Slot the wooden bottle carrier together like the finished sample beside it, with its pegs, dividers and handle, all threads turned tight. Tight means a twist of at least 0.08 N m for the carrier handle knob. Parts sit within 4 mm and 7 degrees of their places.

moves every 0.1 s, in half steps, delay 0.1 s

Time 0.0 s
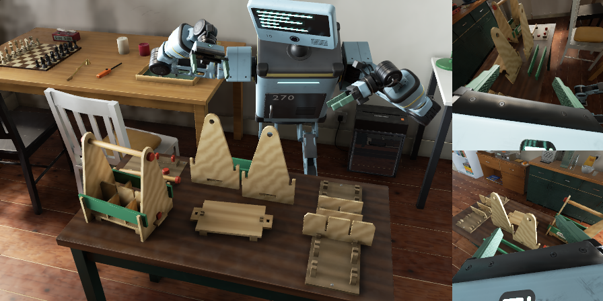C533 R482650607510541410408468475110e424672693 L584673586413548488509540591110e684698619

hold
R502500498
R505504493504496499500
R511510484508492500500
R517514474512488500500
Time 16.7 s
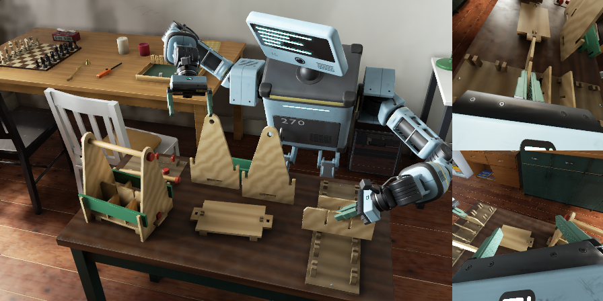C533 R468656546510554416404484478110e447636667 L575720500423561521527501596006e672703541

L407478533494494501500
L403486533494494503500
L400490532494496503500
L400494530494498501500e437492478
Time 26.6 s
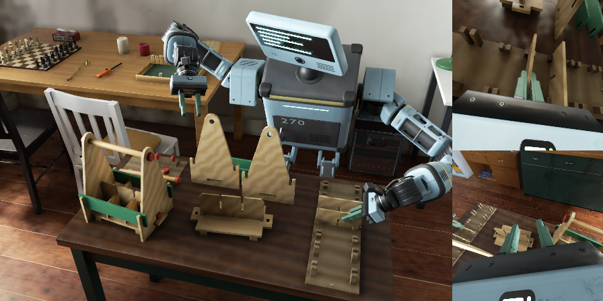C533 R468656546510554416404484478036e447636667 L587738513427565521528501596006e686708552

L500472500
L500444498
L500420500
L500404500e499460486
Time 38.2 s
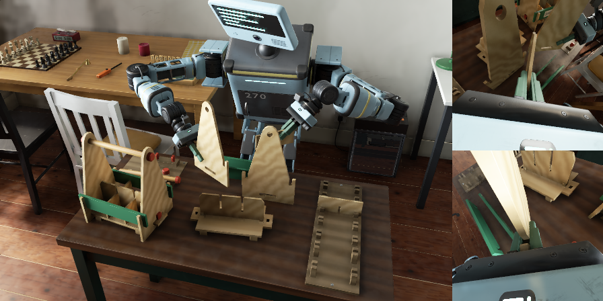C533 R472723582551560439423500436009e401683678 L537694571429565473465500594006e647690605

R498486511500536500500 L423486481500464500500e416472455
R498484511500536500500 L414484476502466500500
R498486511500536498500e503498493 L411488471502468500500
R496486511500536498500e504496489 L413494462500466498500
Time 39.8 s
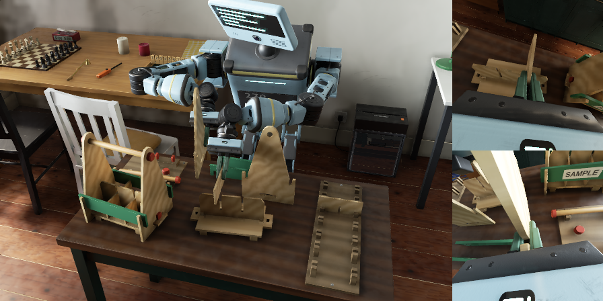C533 R470714590489560421401501515009e406682666 L487708529485565425402500520006e568683599

L503504495500498500500
hold
hold
hold
L500520500
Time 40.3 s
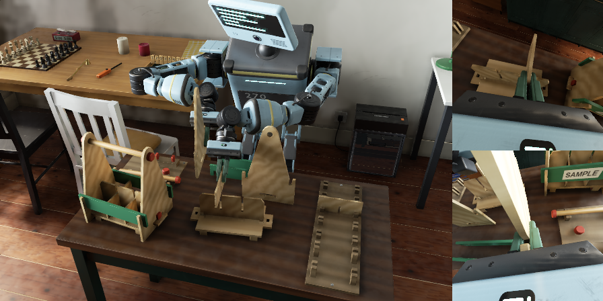C533 R470714590489560420401501515009e406682666 L488708528487565425402500518006e566683600

L498536500
L500542500
L500538500
L500538500500500502500
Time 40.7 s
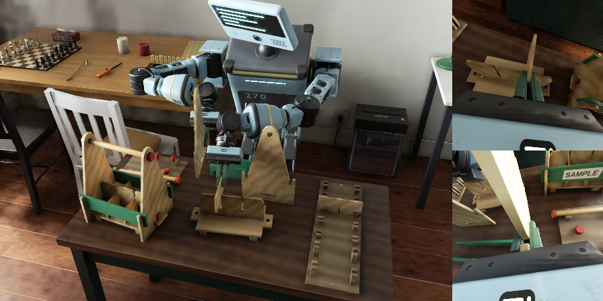C533 R470714590489560420401501515009e406682666 L487714528487565425402500518006e566686600

L500534500
L502534502
L500536500
L500536500
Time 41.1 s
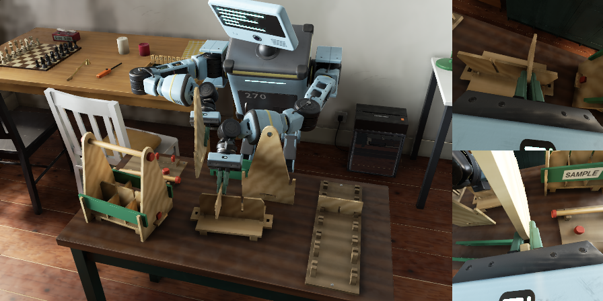C533 R470714591489559420401501515009e406682666 L488721528486564425402499518006e567690600

L500534500
L500534500
L500536500
L500534500e496506503
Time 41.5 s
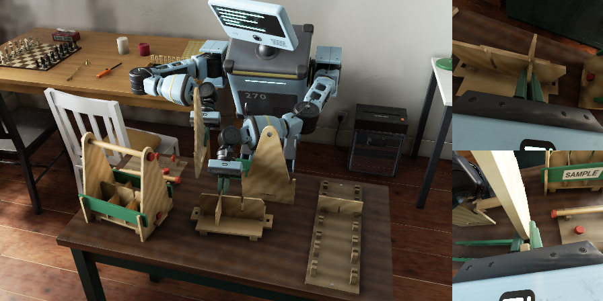C533 R470714591489560420401501515009e406682666 L487728528486564425402499518006e566694600

L500530500e498500502
L500518500
R500500500
hold
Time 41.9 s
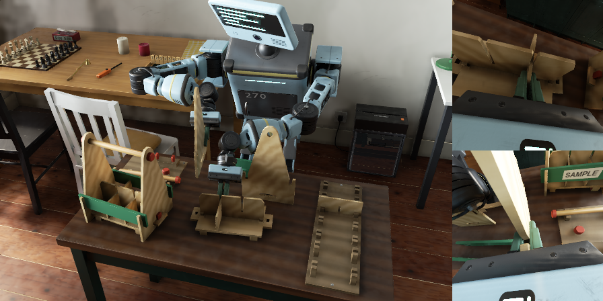C533 R470714591489559420401501515009e406682666 L487733528486564425402499518006e566694601

hold
L500500498500500500500
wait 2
L500500500
L500500500500500500524
hold
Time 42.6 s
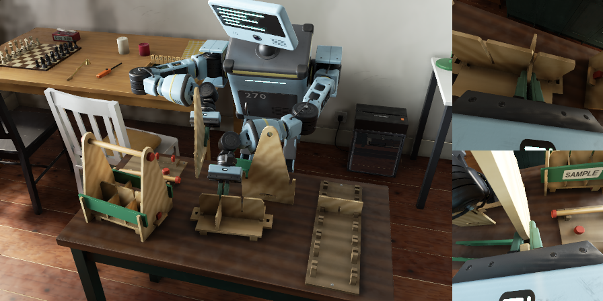C533 R470714591489560420401501515009e406682666 L487733528486565425402499518006e566694601

hold
L500500500
L501494506
L504474522500502500500
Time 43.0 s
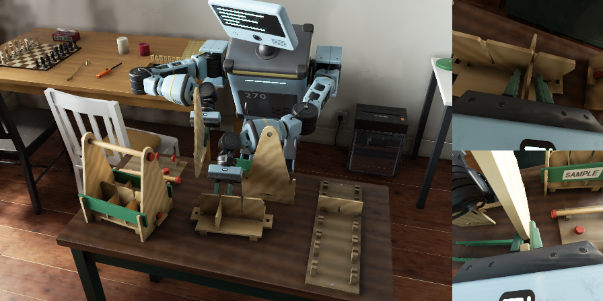C533 R470714591489560420401501515009e406682666 L487733528486565425402499518030e566694601

L507452537500508500500
L508438549500520500500
L507432556500528500500
L507432556500532500500
